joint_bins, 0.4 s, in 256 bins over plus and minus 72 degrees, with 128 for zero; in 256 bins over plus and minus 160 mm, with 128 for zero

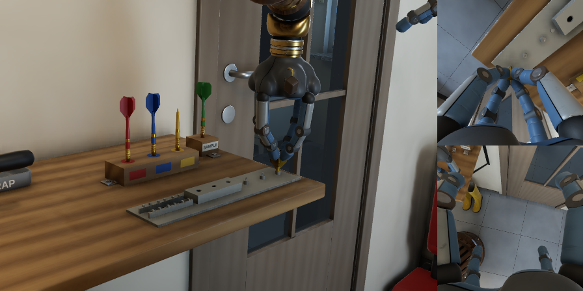R joints 39 -8 -13 117 30 -85 78, 591 -310 250, 56 31 -77, -5 -91 -41, 195, tips 0 -110 179, 109 0 179, 0 109 179, -109 0 179. L joints 11 28 -55 64 23 -82 -32, 645 14 55, 0 0 -100, -35 94 0, 6, tips 0 14 179, 13 0 180, 0 -12 180, -13 0 179. Torso joints 741. Base. Camera -262 566 363, 87 -41 -28, -41 -91 4

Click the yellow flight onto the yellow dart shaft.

128 128 128 128 128 128 128 255 128 128 128 128 128 128 128 128 128 128 128 128 128 128 128 129 128 127 128 0 128 115 120 110 128 115 128 146 114 146 127 115 128 128 128 128
